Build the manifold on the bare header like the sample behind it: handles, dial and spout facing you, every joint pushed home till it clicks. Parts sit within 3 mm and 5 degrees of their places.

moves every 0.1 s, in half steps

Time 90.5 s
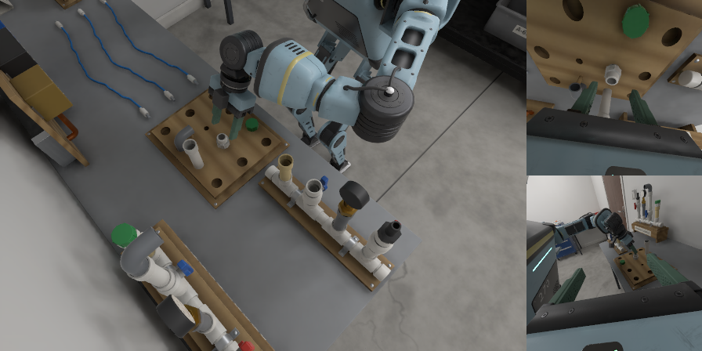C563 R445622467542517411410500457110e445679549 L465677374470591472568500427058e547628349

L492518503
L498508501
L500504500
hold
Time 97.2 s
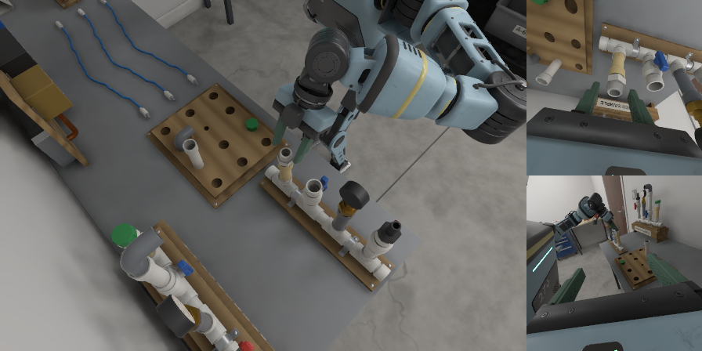C563 R445622467542517411410500457110e445679549 L503649342469591472568500427051e593619342

L485468568502500499500e460482499
L472500581e447488499
L467532585502500499505e440496499
L465552585
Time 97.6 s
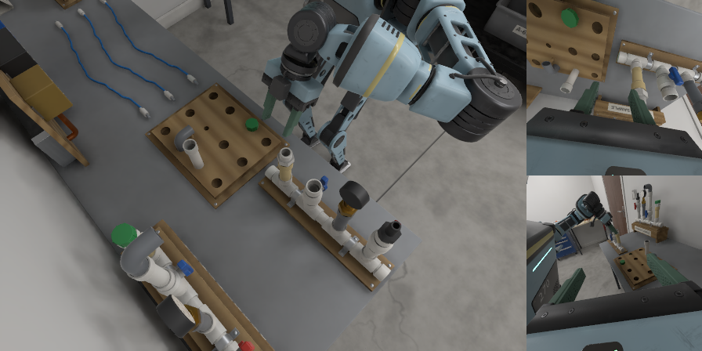C563 R445622467542517411410500457110e445679549 L497651360470591473568500427056e583617341

L464556583502500499506
L464558580
L466562579500502497500
L466566576
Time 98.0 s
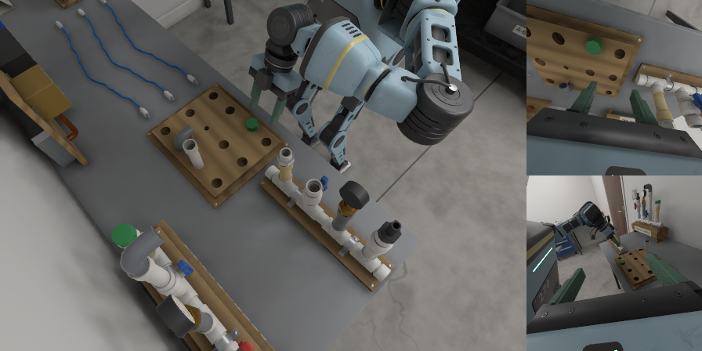C563 R445622467542518411410500457110e445679549 L490664377471592473568500426059e567620342

L466566569
L468570558e435528519
L472570543e450530516
L482556523
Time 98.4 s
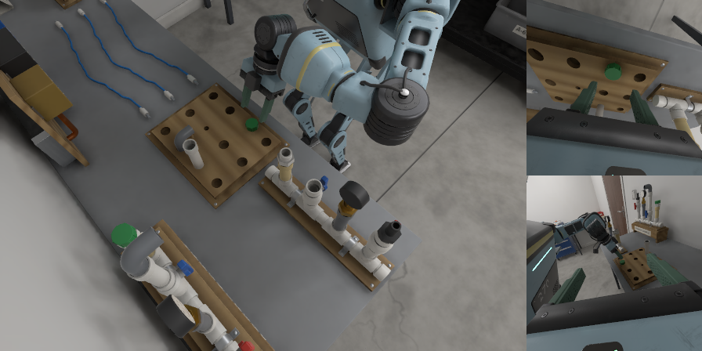C563 R445622467542518411410500457110e445678549 L484679388472592473568499426059e553626346

L490538507
L496516498
L499510498
hold
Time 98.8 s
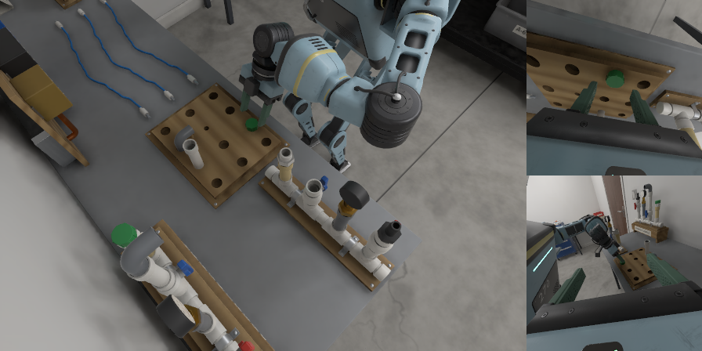C563 R445622467542517411410500457110e445679549 L483682388471592473568500426059e551629347

hold
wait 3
L499520498500490500497
L496538495500482500491
L496538495
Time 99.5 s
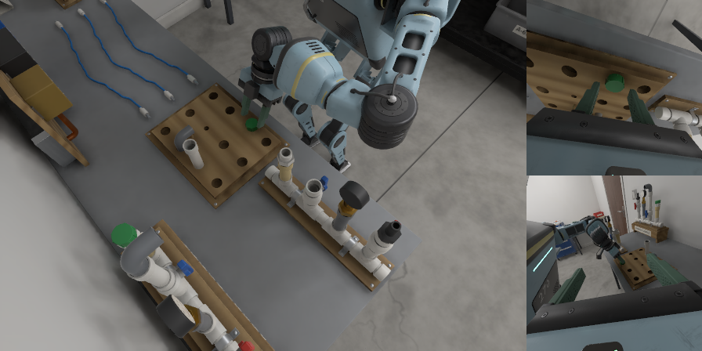C563 R445622467542517411410500457110e445679549 L482686388473592472572500431050e550632347

L496524495500496500500
L499516498
L497508500
hold
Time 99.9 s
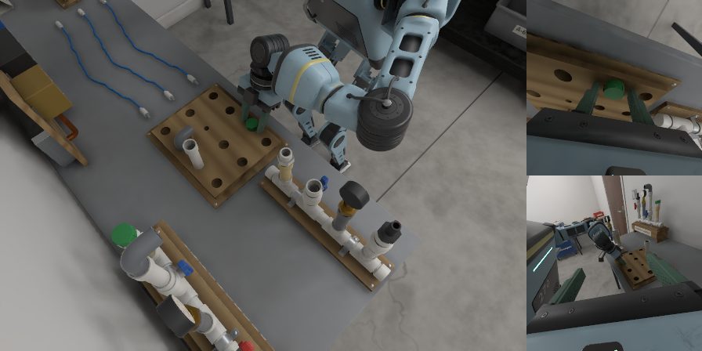C563 R445622467542517411410500457110e445679549 L482690387474592471574500432050e550634348

hold
L501500502500500500460
L501500502500500500460
L500500500500500500460
